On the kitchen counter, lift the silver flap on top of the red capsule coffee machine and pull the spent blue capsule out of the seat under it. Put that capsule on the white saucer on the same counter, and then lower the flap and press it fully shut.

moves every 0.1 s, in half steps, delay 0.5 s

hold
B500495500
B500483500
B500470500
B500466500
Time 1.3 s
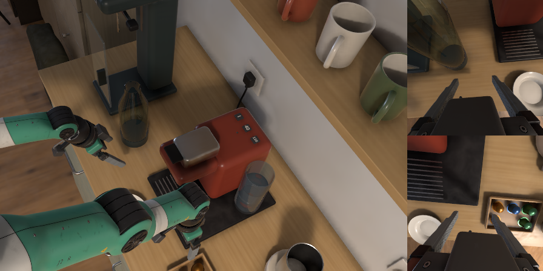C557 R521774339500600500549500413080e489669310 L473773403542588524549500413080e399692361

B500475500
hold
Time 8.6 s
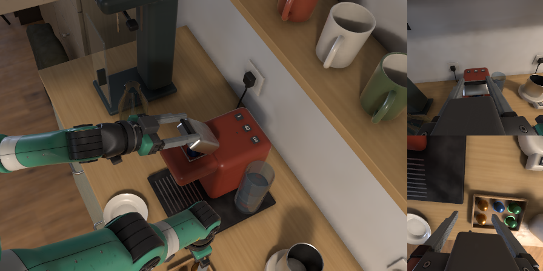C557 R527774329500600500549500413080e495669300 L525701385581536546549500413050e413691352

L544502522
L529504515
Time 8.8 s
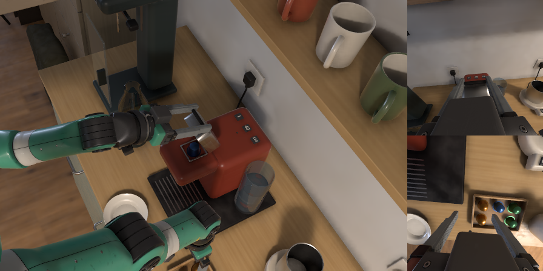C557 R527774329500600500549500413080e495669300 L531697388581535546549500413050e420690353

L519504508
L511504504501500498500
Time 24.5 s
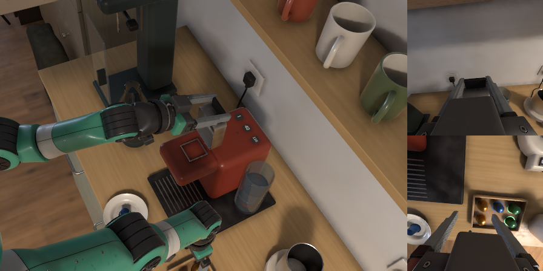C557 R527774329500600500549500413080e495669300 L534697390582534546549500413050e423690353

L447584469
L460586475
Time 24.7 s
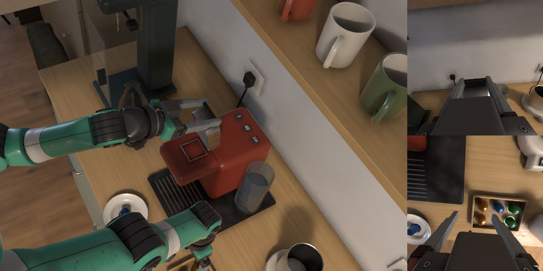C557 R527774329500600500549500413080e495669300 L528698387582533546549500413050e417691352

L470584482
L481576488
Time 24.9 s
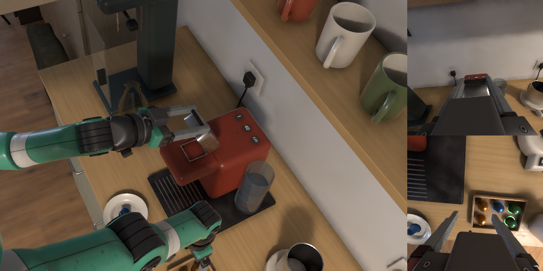C557 R527774329500600500549500413080e495669300 L523702384582533546549500413050e410692351

L490566493499500504500
L495550496
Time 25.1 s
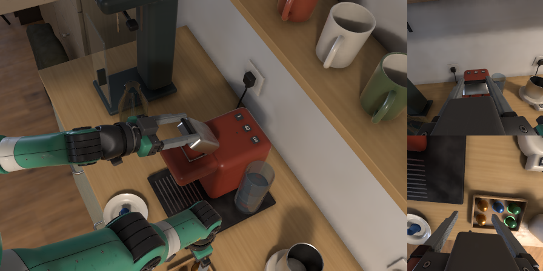C557 R527774329500600500549500413080e495669300 L518707381582533546549500413050e405692351

L499540497499500504500
L501532498
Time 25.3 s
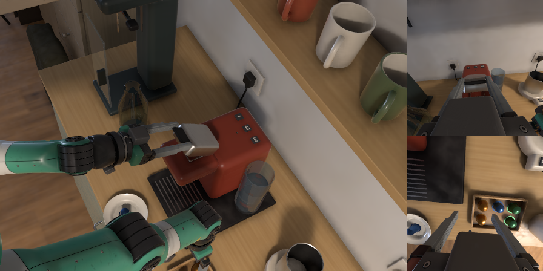C557 R527774329500600500549500413080e495669300 L514715379582534546549500413050e403692351

L503530499
L502528501
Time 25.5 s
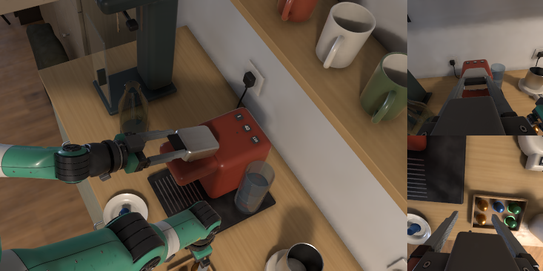C557 R527774329500600500549500413080e495669300 L513719378582534546549500413050e402692351

L502528501
L502526501
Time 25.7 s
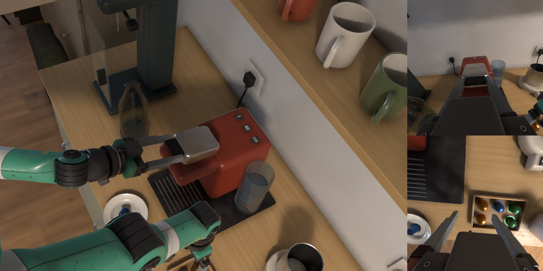C557 R527774329500600500549500413080e495669300 L513723378582534546549500413050e402692351

L502530501
hold
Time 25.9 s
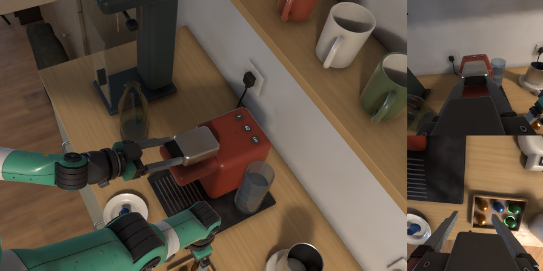C557 R527774329500600500549500413080e495669300 L512726378582534546549500413050e402692351

hold
hold
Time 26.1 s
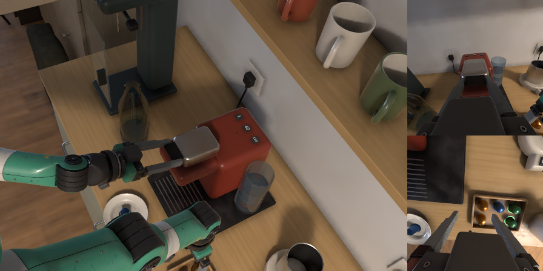C557 R527774329500600500549500413080e495669300 L512727378582534546549500413050e403692351

hold
hold
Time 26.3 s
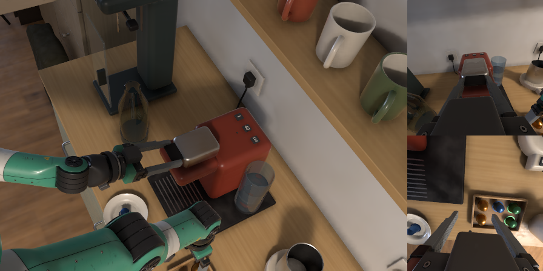C557 R527774329500600500549500413080e495669300 L512727378582533546549500413050e403692351

L500510500
L500502500496500505518
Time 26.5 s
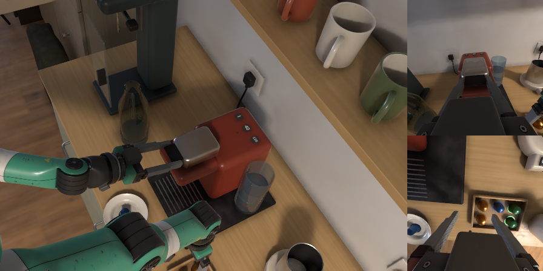C557 R527774329500600500549500413080e495669300 L512728378582533546549500413050e403692351

hold
L501500498
hold
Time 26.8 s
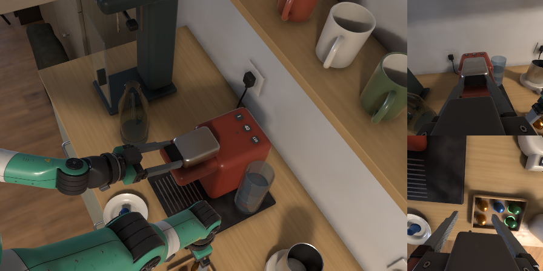C557 R527774329500600500549500413080e495669300 L513728378582533546549500413050e403692351

L499496497499502502500
L488496492499504502500
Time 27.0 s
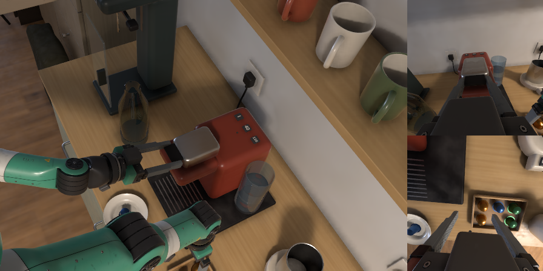C557 R527774329500600500549500413080e495669300 L512728378582534546549500413050e403692351

L473494485500508500500
L453488471500516500500
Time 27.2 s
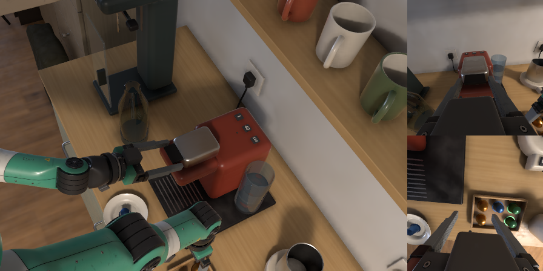C557 R527774329500600500549500413080e495670300 L512729378581535546549500413068e403692351

L433482458500522500500
L420478448500526500500
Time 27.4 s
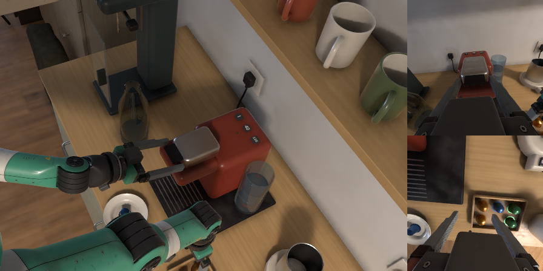C557 R527774329500600500549500413080e495669300 L513728378581536546549500413068e403692351

L416478447500526500500
L429480453500522500500
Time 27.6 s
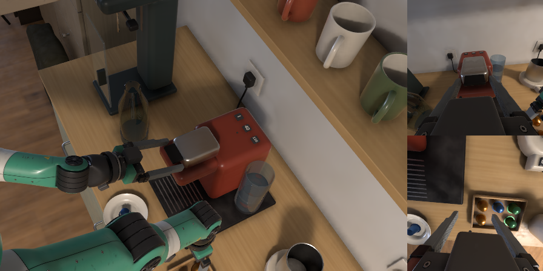C557 R527774329500600500549500413080e495669300 L511728376582536544547500412068e401692351

L446484465501518498500
L467490477
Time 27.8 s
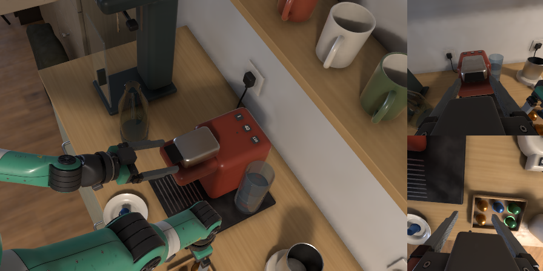C557 R527774329500600500549500413080e495669300 L507727374584536541544500410068e396691352

hold
hold
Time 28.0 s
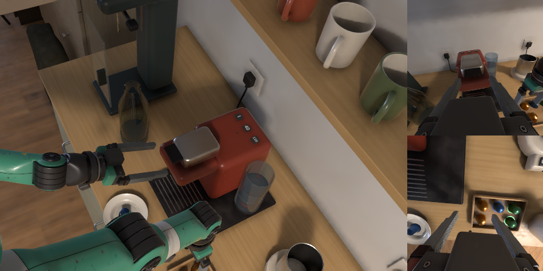C557 R527774329500600500549500413080e495669300 L501725370586536535537500407068e388690353

L498500499
hold
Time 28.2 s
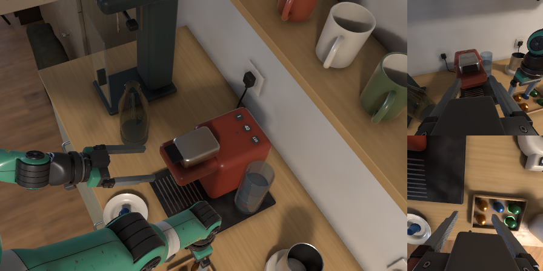C557 R527774329500600500549500413080e495669300 L495724366588536529532500405068e382688354

hold
hold
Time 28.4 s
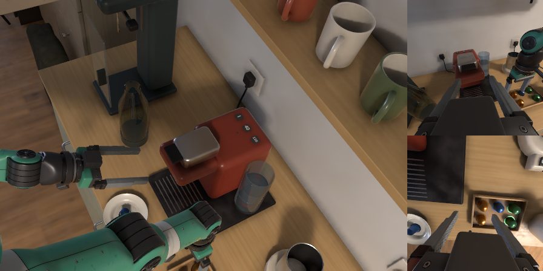C557 R527774329500600500549500413080e495669300 L494723365589536528530500405068e379687354

hold
hold
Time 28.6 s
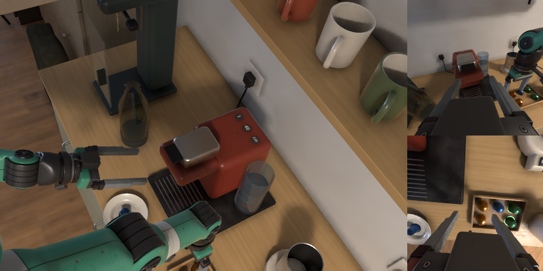C557 R527774329500600500549500413080e495669300 L494723365589535528530500405068e379687354

hold
hold
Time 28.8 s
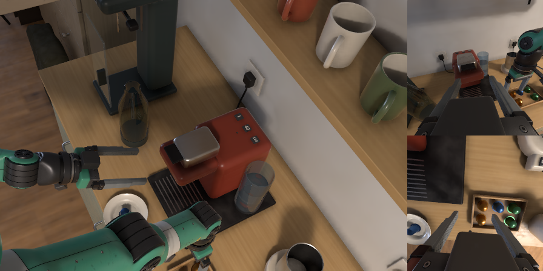C557 R527774329500600500549500413080e495669300 L494723365589535528530500405068e379687354

hold
hold
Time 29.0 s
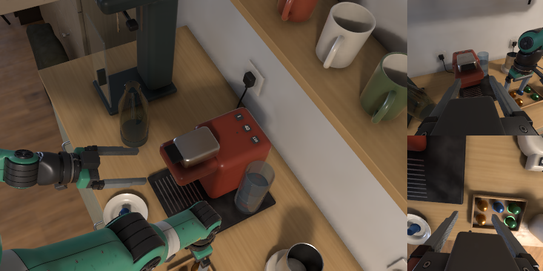C557 R527774329500600500549500413080e495669300 L493723365589535528530500405068e379687354

hold
hold
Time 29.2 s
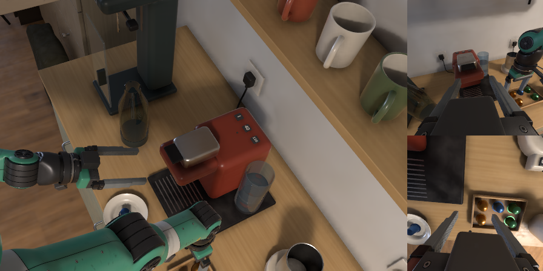C557 R527774329500600500549500413080e495669300 L493723365589535528530500405068e379687354

done
